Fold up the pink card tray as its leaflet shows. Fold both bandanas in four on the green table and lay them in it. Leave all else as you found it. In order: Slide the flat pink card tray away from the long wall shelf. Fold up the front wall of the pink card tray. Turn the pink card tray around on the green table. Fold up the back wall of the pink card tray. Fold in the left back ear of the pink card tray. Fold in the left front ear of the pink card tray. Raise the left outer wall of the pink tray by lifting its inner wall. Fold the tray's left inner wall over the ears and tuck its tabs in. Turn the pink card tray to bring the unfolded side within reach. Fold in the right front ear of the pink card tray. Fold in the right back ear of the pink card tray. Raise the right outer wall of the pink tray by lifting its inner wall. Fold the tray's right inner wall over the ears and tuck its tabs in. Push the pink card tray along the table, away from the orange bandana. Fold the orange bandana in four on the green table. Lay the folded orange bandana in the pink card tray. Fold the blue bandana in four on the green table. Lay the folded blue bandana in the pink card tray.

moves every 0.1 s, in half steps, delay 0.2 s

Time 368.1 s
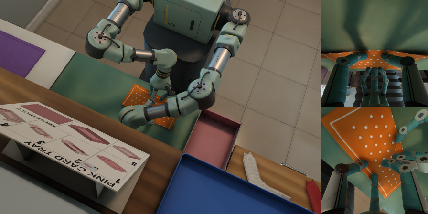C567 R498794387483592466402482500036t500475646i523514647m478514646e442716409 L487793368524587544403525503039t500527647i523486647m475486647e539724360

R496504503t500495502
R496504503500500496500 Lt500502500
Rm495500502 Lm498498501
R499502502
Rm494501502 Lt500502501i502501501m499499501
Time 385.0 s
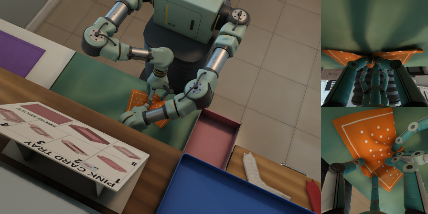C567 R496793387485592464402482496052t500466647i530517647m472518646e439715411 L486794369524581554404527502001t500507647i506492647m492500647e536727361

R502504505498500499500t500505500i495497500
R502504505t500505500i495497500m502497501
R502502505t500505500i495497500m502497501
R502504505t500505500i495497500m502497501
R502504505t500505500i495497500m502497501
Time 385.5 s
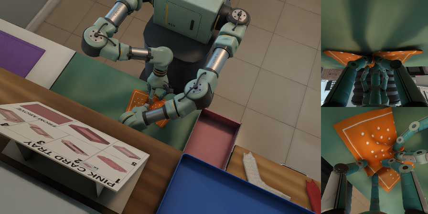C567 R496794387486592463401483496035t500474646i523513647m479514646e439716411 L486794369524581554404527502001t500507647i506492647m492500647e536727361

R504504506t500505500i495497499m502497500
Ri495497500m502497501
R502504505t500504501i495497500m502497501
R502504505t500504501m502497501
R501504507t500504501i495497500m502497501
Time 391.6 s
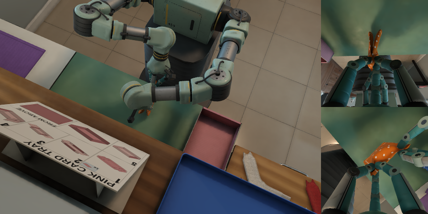C567 R497763389489594469401486495002t500493647i509504649m492508647e436694418 L486763369514593533401516497001t500507647i506492647m492501647e548702359

hold
hold
hold
hold
Lt500484491i482515486m522508486
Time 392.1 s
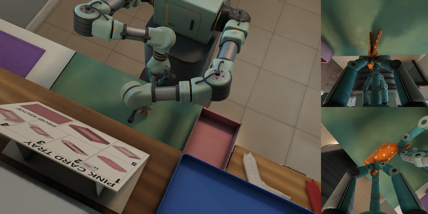C567 R497763389489594469401486495002t500493647i509504649m492508647e436694418 L486763369514593533401516497000t500507647i505492647m492501647e548702359

Rt500516491i477488485m519486487 Lt500482489i479517483m525509483
Rt500519489i474486481m522484484 Lt500480487i477518480m528511479
Rt500521487i471485478m525482481 Lt500477485i474520477m531512476
Rt500523485i468483475m528481478 Lt500475483i472521474m533514473
Rt500526483i466482471m530480474 Lt500474483i471522473m534514472
Rt500527482i465481470m531479473
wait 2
R509506500 L509504500
R515514496 L515514496
R521522493 L521522493
R525524490 L525524490
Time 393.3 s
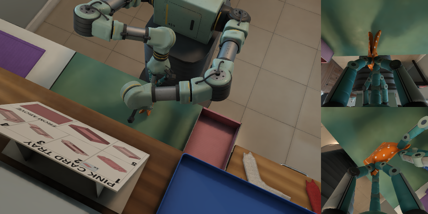C567 R497763389489594469401486495002t500494647i509504648m492508647e436695418 L487763369514593533401516497000t500506647i505492647m492501647e548702359

R528524489 L528524489
R530524488 L530524488t500477485i473521476m532513475
R530526488 L530526488t500475483i471522473m534514472
R533526488 L533526488t500480487i477519480m528511479
R534528486 L534528486t500486492i484515488m521507487
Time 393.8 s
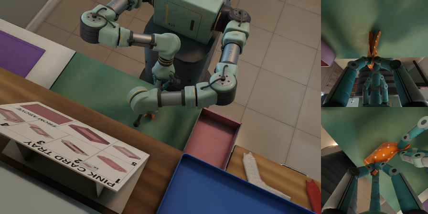C567 R503769387489594469401486495002t500494647i509504648m492508647e442698413 L492769367514593533401516497000t500506647i505492647m492501647e554705356

R534528486 L535528484t500488493i486513490m519506489
R534530486t500521486i471484477m525482480 L534530486
R533530488t500518489i474486481m522484484 L534530486t500487493
R533530488t500515492i479489486m518487488 L531530487
R531530487t500514492i480490487m516487489 L531530487
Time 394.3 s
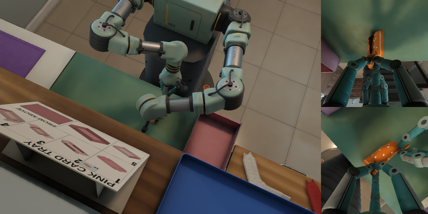C567 R510776383488594469401486495002t500493647i509504648m492508647e450703408 L500776363514593533401516497001t500507647i505492647m492501647e561709353

R531530487 L530530488
R529530488e523538485 L530530488
R528530489e522536487 L528530489
R525530490 L526530488
R524528492 L523528489
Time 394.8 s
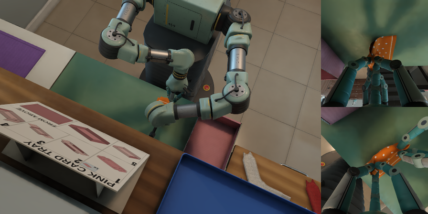C567 R518784379488594469401486495002t500493647i509504649m492508647e459711403 L508784359514593533401516497001t500507647i505492647m492501647e568714351

R523526494 L522526491
R521524493 L520524492
R516522495 L518522496
R510514498 L511514496
hold
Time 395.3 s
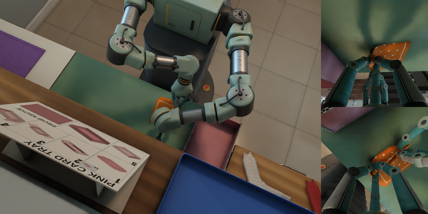C567 R524791377488594469401486495002t500493647i509504649m492508647e464716401 L513791357514593533401516497001t500507647i505492647m492501647e572718351

R501500503 Lt500486492i484514488m521507487
Rt500516491i477488485m519486487 Lt500483490i481516485m524508484
Rt500519489i474486481m522484484 Lt500481488i478518482m527510481
R499496502t500522486i470484476m526482479 L498496504t500477485i474520477m531512476
R490484506t500525484i467482473m529480476 L492484507497500501500t500475483i472521474m533514473
R481470511498500499500t500527482i465481470m531479473 L483470512t500474482i471522472m534514471
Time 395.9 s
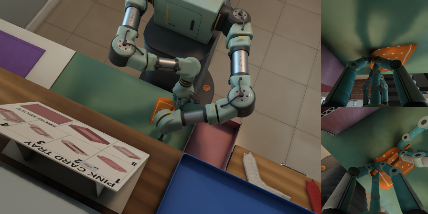C567 R525793376489594469401486495002t500493647i509504649m492508647e465717401 L514792356514593533401516497001t500507647i505492647m492501647e573719351

R474458516497500501500t500524484i467482473m529480476 L475456514495500502500
R470452519495502502500t500519489i474486481m522484484 L469450518495500502500t500480487i477519480m529511479
R466448519494502504500t500514492i480490487m516487489 L464446518492500503500t500486492i484515488m522507487
R464446518494500504500 L462446519491502504500t500488493i486514490m519506489
R461444516491500504500 L461442516491500504500
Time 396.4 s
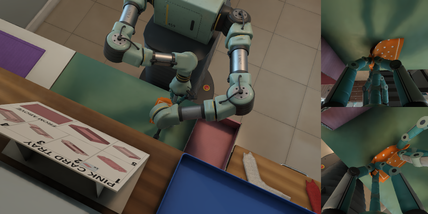C567 R519784379488593466401485496002t500493647i509504649m492508647e460710403 L509784359513595530401515496000t500507647i505492647m492501647e569713351

R457442514491500504500 L459442515488500505500t500487493
R456440512490500506500 L458438512488500505500
R458438508490500506500 L457438510487500507500
R461436503488500505500 L461436503488500505500
R462436496488500505500 L462436496488500505500
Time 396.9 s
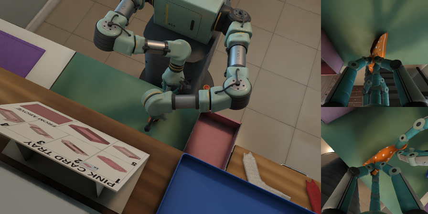C567 R511773381485590460402482497002t500493647i509504649m492508647e454700407 L500772361509597523401511496001t500507647i505492647m492501647e565706353

R463436488488500505500e470462529 L465436489488500505500
R466436483490500506500 L466438483487500507500
R470440476491500504500 L471440477488500505500
R474444471491500504500 L475444474489500504500
R477450470 L477450470491500504500
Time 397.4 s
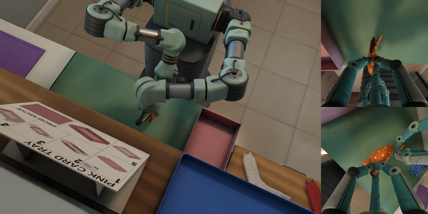C567 R502759378481586453403478498002t500493647i509504649m492508647e447690414 L492759358505599514400505495001t500507647i505492647m492501647e559697357

R479454470494500504500 L478454469494500504500
R482460469 L480460468494500504500
R484466470495502502500 L484464470
R489478481 L490476479
R495488493t500515492i478489486m518487488
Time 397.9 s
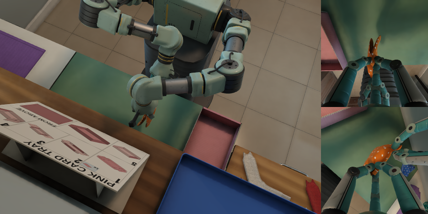C567 R497748370479583449403475499002t500493647i509504649m492508647e444683419 L486748351502600508400503494001t500507647i505492647m492501647e555690361

Rt500514492i480490487m516487489
L500496500t500484491i483515486m523507486
Lt500482489i480517483m526509483
Lt500480487i477518480m528511479
Lt500478485i475520477m531512476
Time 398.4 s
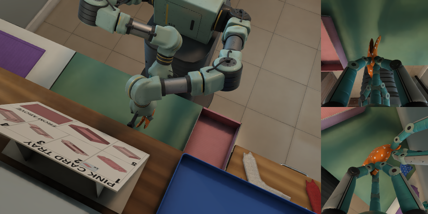C567 R496746368479583448403475500002t500493647i509504649m492508647e443682420 L486746349502600507400502494001t500507647i505492647m492501647e553689362

Lt500477485i473521476m532513475
Lt500475483i472522473m534514472
Li471522473
hold
hold
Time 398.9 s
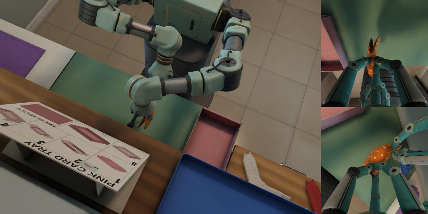C567 R496746368479583448403475500002t500493647i509504649m492508647e443683420 L486747349502600507400502494000t500506647i505492647m492501647e553689362

R504496509 L503496508
R507496517 L508496515
R512496526 L512498524t500477485i474521476m532513475
R514498530 L515498528t500483490i480517484m525509483
R516498530 L514498530t500488493i486513490m519505489
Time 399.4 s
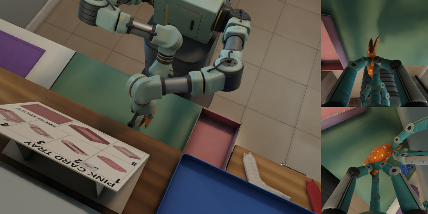C567 R496746370479583448403475500002t500493647i509504649m492508647e444682420 L486746350502600507400502494000t500506647i505492647m492501647e554689362

R513498527 L513498527t500486492i485514488m521506487
R508498520 L509498518t500487493i486513489m520506489
L504498511t500485491i483515487m523507486
Lt500487493i486514490m520506489
hold
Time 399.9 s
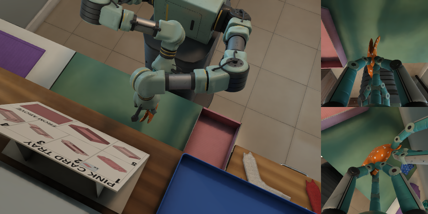C567 R499746375479583448403475500002t500493647i509504649m492508647e445681420 L489746355502600507400502494001t500507647i505492647m491501647e558688361

hold
hold
Li486513489 B500503500
B500511500
B499524500
B499537500
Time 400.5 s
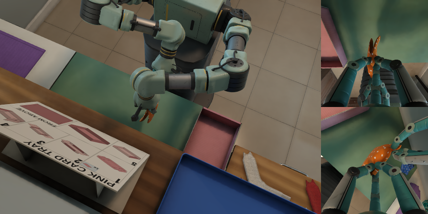C567 R500746375479583448403476500002t500493647i509504649m492508647e447681419 L490746355502600507400503494001t500507647i505492647m491501647e559688360

L513498496499500502500 B499548500
B499555500
L504498500 B499559500
B499560499
R496496504500500500500 B499558499
